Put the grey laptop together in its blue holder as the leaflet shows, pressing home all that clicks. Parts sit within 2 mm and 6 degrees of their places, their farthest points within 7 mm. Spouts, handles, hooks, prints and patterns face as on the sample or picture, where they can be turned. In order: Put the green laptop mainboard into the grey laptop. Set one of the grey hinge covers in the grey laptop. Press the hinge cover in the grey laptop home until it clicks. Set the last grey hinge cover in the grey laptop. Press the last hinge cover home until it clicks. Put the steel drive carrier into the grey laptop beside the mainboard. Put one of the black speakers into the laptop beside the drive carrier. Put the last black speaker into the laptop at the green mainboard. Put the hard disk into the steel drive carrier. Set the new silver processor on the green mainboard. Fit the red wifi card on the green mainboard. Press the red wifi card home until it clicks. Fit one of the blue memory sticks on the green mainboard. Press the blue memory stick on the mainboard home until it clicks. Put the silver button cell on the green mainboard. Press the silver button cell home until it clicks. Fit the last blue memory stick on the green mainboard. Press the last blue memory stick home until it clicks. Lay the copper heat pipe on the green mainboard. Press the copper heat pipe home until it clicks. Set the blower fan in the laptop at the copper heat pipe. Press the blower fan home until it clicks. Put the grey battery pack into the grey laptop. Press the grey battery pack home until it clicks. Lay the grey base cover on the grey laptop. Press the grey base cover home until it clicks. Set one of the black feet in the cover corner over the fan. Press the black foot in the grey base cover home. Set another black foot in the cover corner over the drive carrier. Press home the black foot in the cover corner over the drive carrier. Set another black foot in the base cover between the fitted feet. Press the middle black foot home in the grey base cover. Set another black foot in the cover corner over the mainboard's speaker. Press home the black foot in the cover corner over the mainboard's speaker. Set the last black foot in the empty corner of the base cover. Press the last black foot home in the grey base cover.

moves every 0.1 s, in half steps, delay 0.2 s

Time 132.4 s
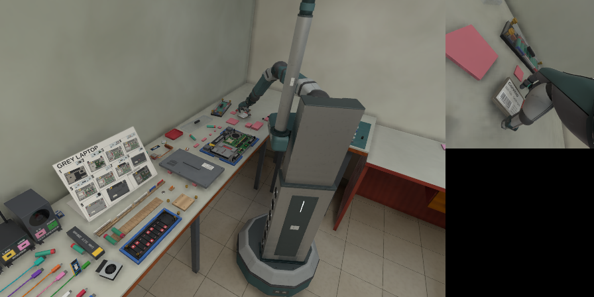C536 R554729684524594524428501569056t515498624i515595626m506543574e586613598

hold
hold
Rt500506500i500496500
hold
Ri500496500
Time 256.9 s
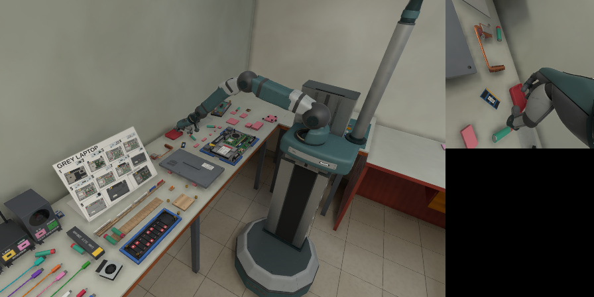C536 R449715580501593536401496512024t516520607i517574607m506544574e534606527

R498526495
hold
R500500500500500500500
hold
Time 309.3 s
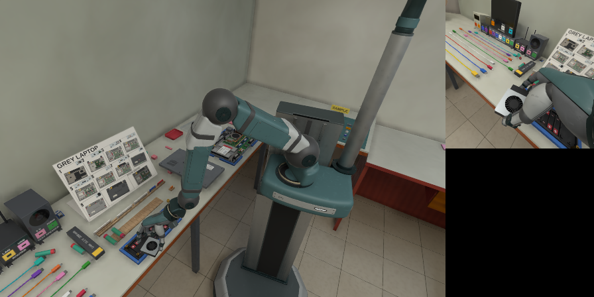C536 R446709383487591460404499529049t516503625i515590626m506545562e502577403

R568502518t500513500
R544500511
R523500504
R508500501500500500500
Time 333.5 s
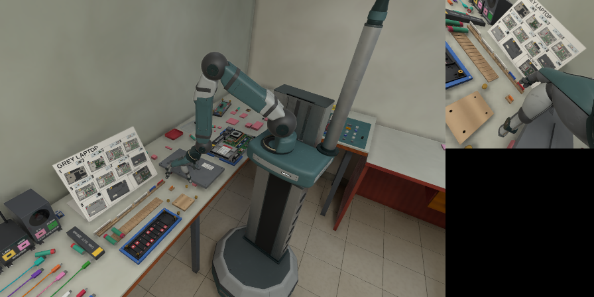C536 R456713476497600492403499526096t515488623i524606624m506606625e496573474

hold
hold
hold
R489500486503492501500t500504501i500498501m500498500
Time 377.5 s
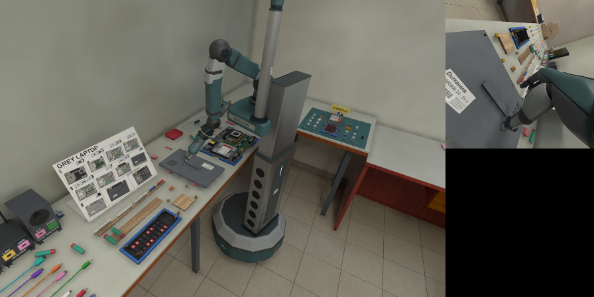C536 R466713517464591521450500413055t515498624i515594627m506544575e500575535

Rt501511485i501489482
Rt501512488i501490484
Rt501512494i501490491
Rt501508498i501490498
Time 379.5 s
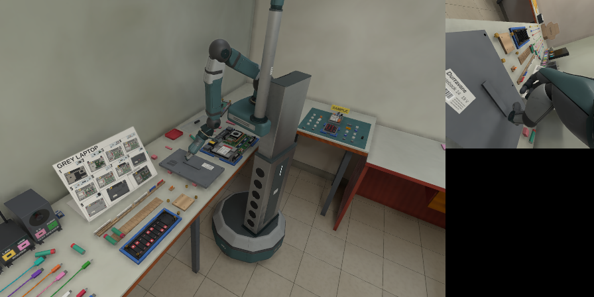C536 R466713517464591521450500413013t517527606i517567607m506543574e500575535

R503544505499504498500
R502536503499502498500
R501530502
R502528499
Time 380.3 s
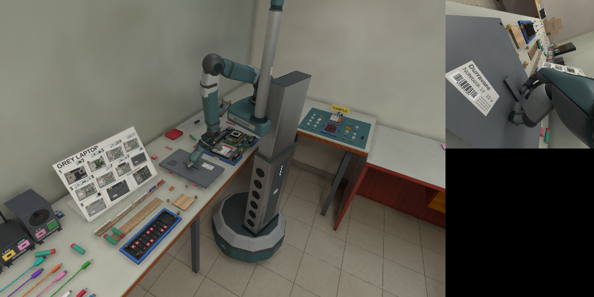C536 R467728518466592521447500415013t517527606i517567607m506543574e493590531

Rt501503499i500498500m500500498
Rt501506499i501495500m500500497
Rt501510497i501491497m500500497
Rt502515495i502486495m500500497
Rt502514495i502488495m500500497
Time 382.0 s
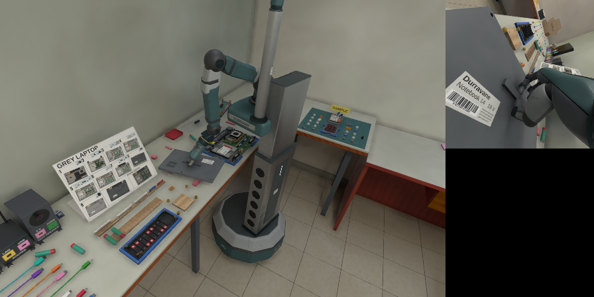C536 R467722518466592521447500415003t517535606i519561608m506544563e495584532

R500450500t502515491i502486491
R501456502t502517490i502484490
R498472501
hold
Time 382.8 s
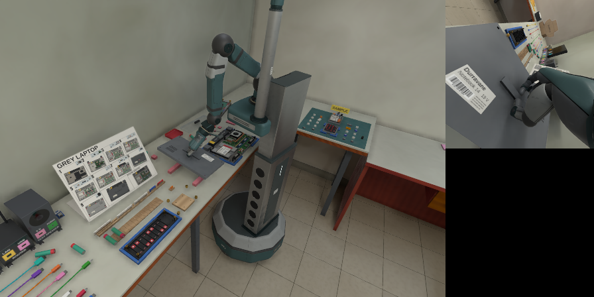C536 R467708518466592521447500415003t518535606i519560607m506545562e503570537

B494500489
B489500480
B484500471
B480501463
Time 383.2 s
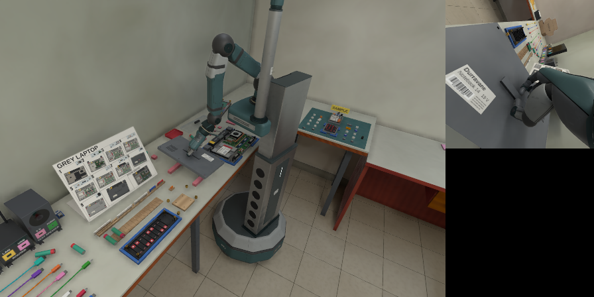C536 R467708519467592522446500416003t518535606i519560607m506545562e504570537

B475501454
R500500503 B471501448
B467502442
R500498500 B464502434
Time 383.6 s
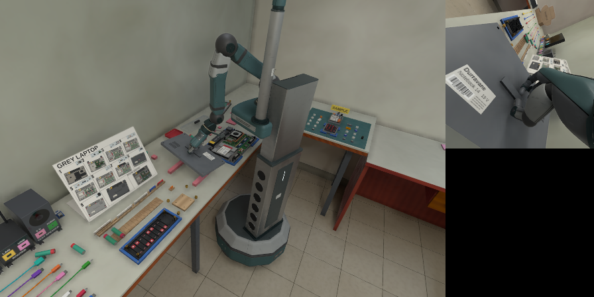C536 R469708525470592525436500423003t518535606i519560607m506545562e507570539

B462502430
B460503425
B458503420
B456503418
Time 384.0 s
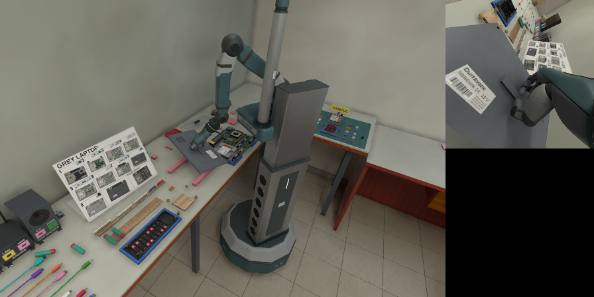C536 R474708534475592531422500437003t518535606i519560607m506545562e514570540

B455503418
R502500501500502500500 B454504416
B455504417
R499500502500500500500 B456504420
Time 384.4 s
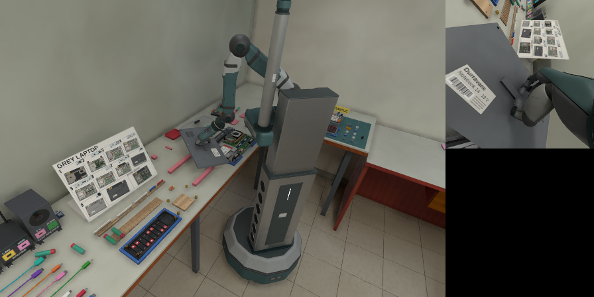C536 R483708544484592536409500458003t518535606i519560607m506545562e522570540

B458503424
R500498500 B460503426
B463503430
B466503436
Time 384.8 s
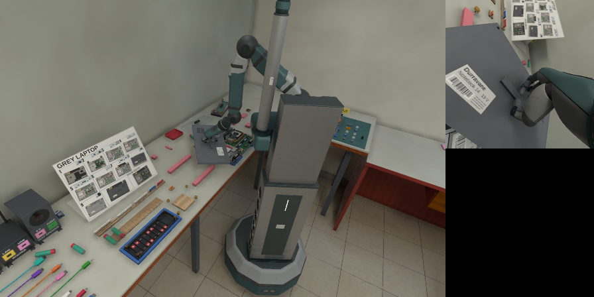C536 R493708551493592539402500481003t518535606i519560607m506545562e530570538

B469502444
B473502451
B477502458
R500500500 B481502466
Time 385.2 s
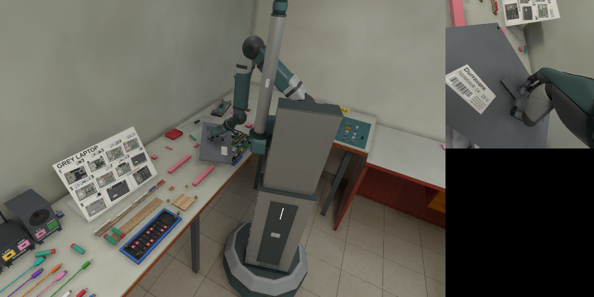C536 R502708555500592540400500500003t518535606i519560607m506545562e536570535

B486501475
B491501484
R498498500 B496501491
hold
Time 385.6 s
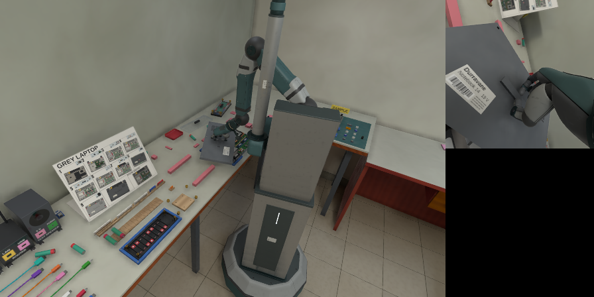C536 R506708555504592539400500509003t518535606i519560607m506545562e539570532

hold
hold
hold
hold
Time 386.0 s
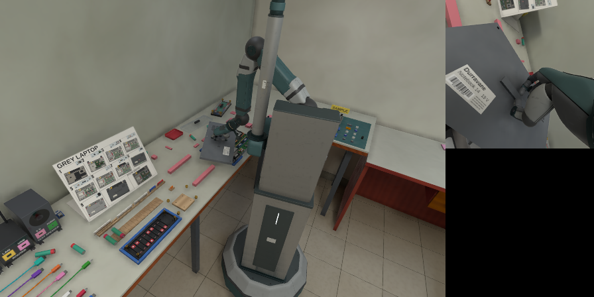C536 R506708556504592539400500510003t518535606i519560607m506545562e540570532

hold
hold
hold
R513498519498508498500 B500500500
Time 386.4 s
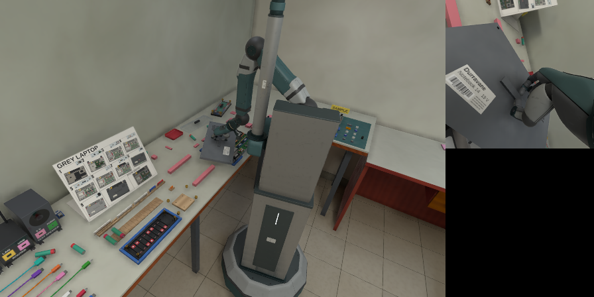C536 R507708556504592539401500510003t518535606i519560607m506545562e540570532

R528498541494518497500
R543498563489526495500
R556500575489532495500
R565502578487536496500
R567510576487536496500t502516491i503484489
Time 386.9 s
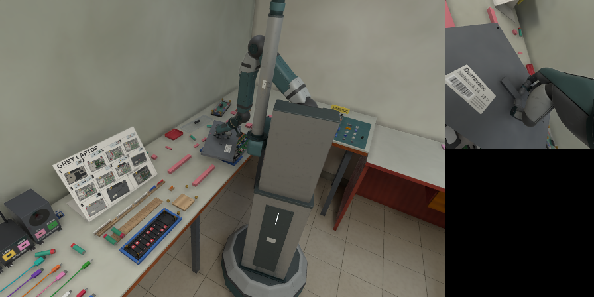C536 R512708563510593534402503521003t518535606i519560607m506545562e544569536

R565530566489532495500
R557550553492526497500
R537554533494516499500
R518546516498508498500
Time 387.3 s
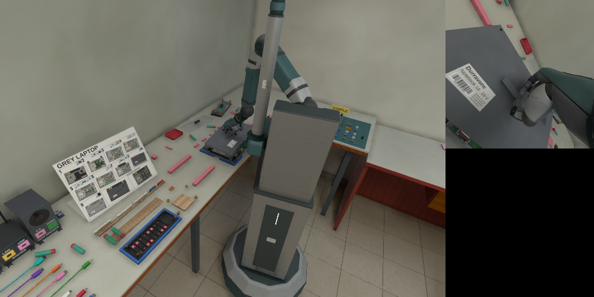C536 R525711578520596522411508544003t518534607i518560607m506545562e552570546

R507526505
hold
hold
hold
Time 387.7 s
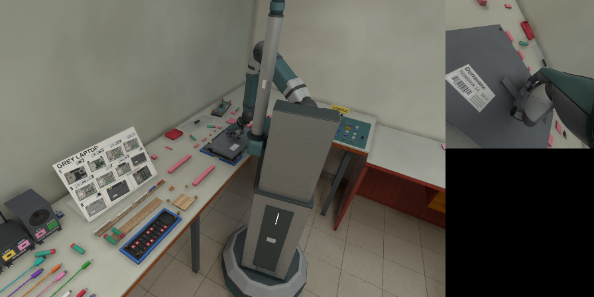C536 R530720582522596517415511551003t518534607i518560607m506545562e551578553

R500502500497498496500
R500506500495496493500
R500506500495494493500
R498504498497494494500
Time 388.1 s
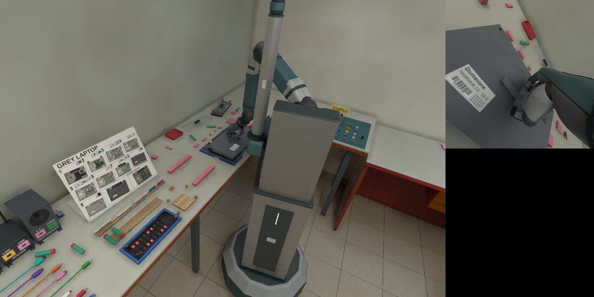C536 R530721582524596516414513550003t518534607i518560607m506545562e551578553

hold
R500500500
hold
hold
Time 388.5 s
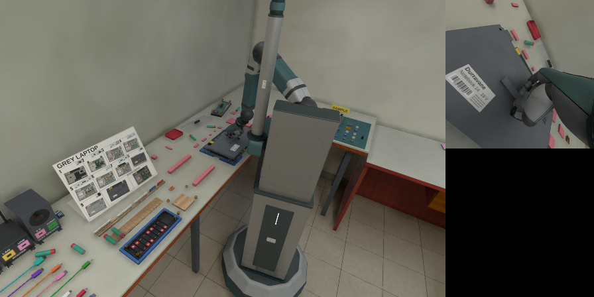C536 R530722582526595515413516547003t518534607i518560607m506545562e551579553

R500504498498500498500
R500510498
R500514500
R500514500t501517490
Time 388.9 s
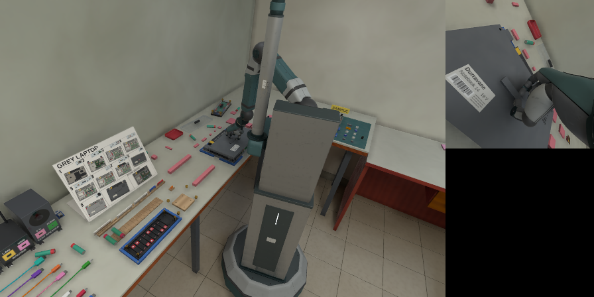C536 R530722582527595515413517547003t518534607i518560607m506545562e551579553

R500512500
R500512500
R500514500
R500512500
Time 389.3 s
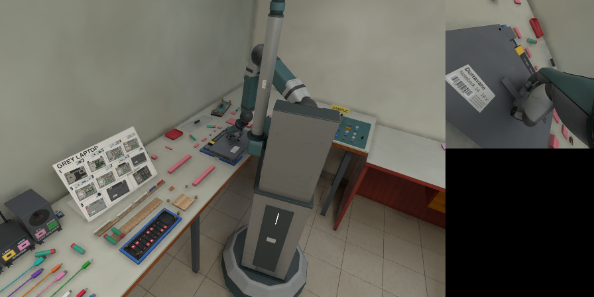C536 R530726582527595514413518547003t518534607i518560607m506545562e550582555

R500508500
hold
hold
Rt501513493i503488493
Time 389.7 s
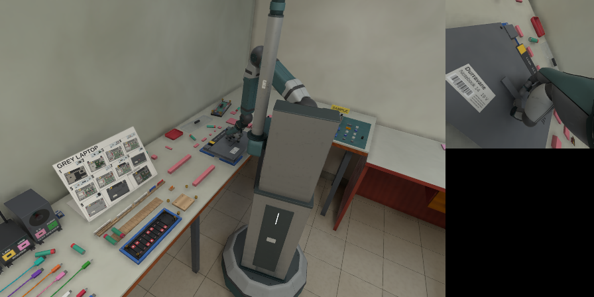C536 R530728582527595515413517547003t518534607i518560607m506545562e549584556

Rt500505498i501496498
Rt500499500i500501500
Rt499496501i498503500
Rt500495501i499505500
hold
Rt500498499
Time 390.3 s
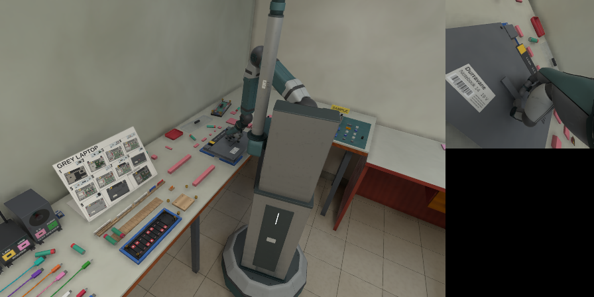C536 R530728582527595515413517547005t518533607i518561607m506545562e549584556

hold
Ri499502501
Ri499503501
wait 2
R500494500
R502488500500502500500t500505500i500497502m500498512
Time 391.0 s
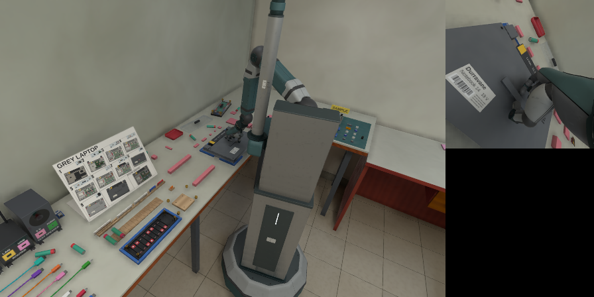C536 R530728582527595515413517547011t518529607i518565607m506545562e549584556

R502486500498504502500i500496501
R502488502499508504500i501495500
R502490502497516508500i501494500
R502490502498524514500i501494500
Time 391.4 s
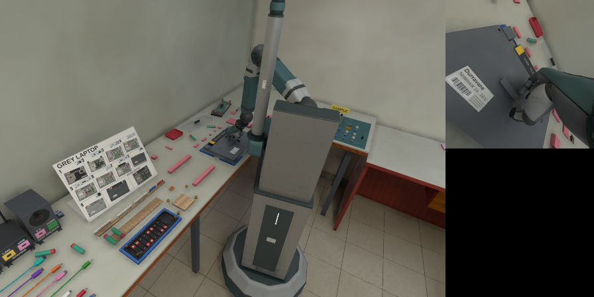C536 R530726582526596514414517548005t518533607i518563608m506543573e550582555

R504494501496528517500t500501500i500495500
R504498503496528517500t500502500i500494500
R504504503496528517500t500503500i501494500
R504506501496524515500i501495499
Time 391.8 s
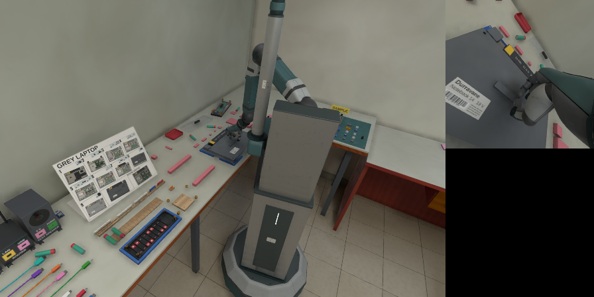C536 R530724582518598507422510562000t518535607i518557608m506543574e551581555

R504508501497518510500t500503500
R502510502499512508500t500503499
R502514502t500504500
R502520500t500505500
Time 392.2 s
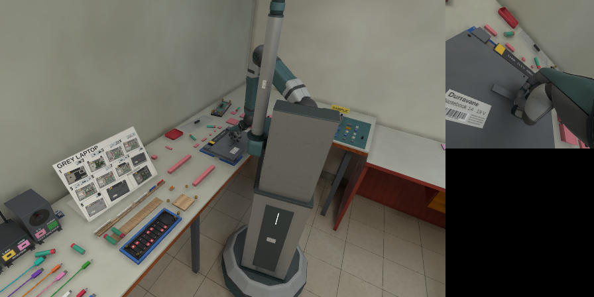C536 R531726582510600502433505574000t518538607i519552608m506543574e552583557

R502522500t500500499
R502528498t500502499i500498500m500500499
R502536500t501504498i501496499m500500497
R504540497t501506498i500496500
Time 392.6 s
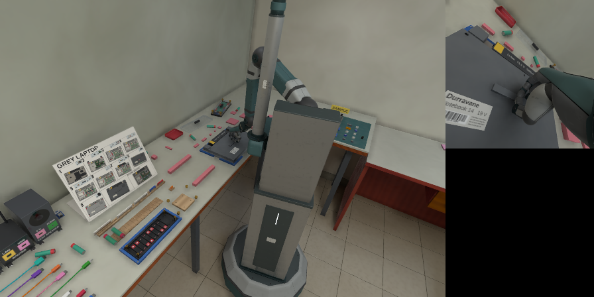C536 R531727583508600503434503575000t517539606i520551605m506543574e551586558

R506538497m500500497
R505538495m500500497
Rt501506500m500500497
R506536497m500500497
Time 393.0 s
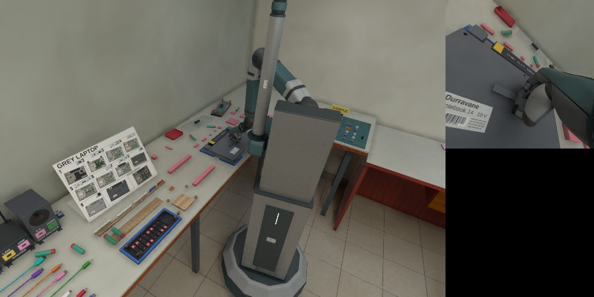C536 R530728583506600504434502575000t517538603i520550603m506543571e551587559

R498502502500500500500m500500497 B500500500
Rm500500497
Rm500500497
R508506503500500498500m500500497
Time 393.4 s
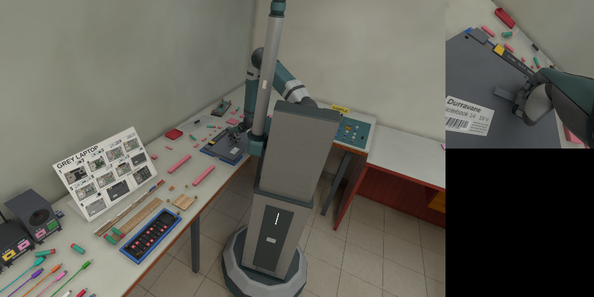C536 R528728583506600503434501576000t517539605i520550606m506544567e550586558

Rm500501498
R504504501m500501498
Rm500501499
R504502499i501497499
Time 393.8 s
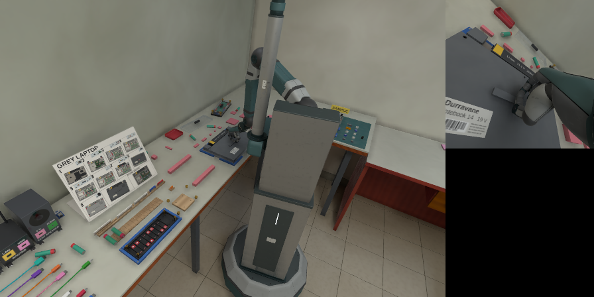C536 R529728583506600503435501576000t517539605i520550606m506544564e550586558

R502500498t501504498
R500494498t501503498i501498499
R500472498t500498500i499503500m500500503
R503448506t500491500i499512501m500500506
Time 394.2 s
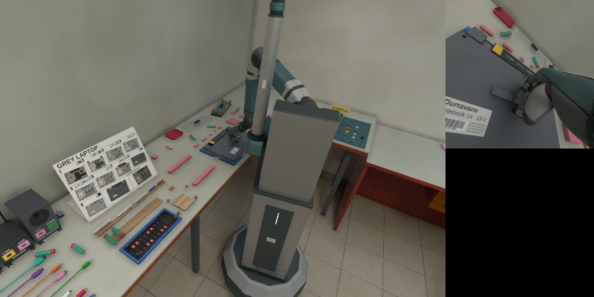C536 R529727583506600503435502576000t518540605i520550606m506545563e551586558

R518436526500508500500t500487501i498517501m500499510
R537438549500516500500t500488502i498514501m500499508
R552458574498522502500t499493501
R560480587498526502500t500498500m500500502
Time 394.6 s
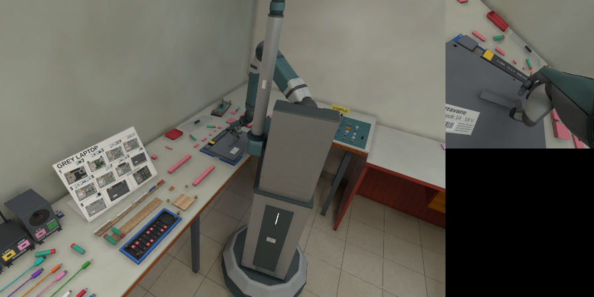C536 R531717587506600503437501578009t518530606i519563607m506544571e555578555

R563494590500526502500
R565500592500524502500
R567500592500524502500i500499500
R567500592500524502500
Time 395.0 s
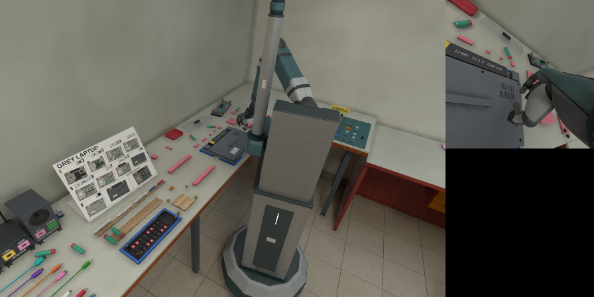C536 R543713604505600501453501588014t517526606i518568608m506544574e566574558

R567500590500522502500
R567500590500520500500
R567500590500520500500
R567500592502518502500
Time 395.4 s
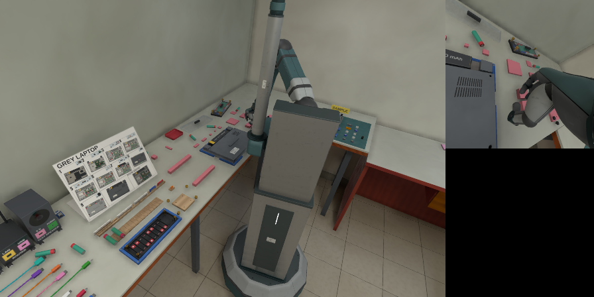C536 R556713623504600500468501595014t518526606i518567608m506544574e575577564

R567500590502518502500
R567500590500518502500
R565500590500516502500
R564500588502516502500
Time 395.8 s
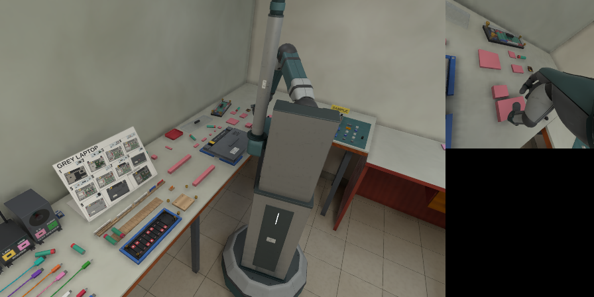C536 R570713642503600499482501598014t518526606i518567608m506544574e583583570

R564500588502514502500
R564504588502514502500
R562514583502512502500
R554524571502510502500
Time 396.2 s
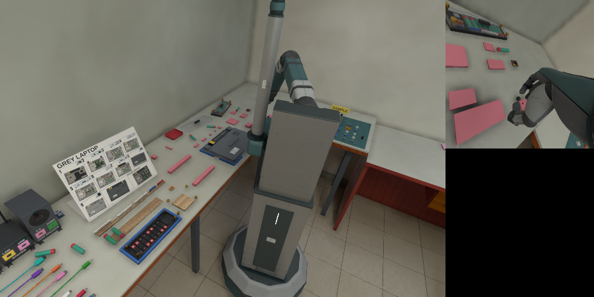C536 R583713662501600499493501600014t518526606i518567608m506544574e590592575

R537532550502508502500
R520534526
R507522509
hold
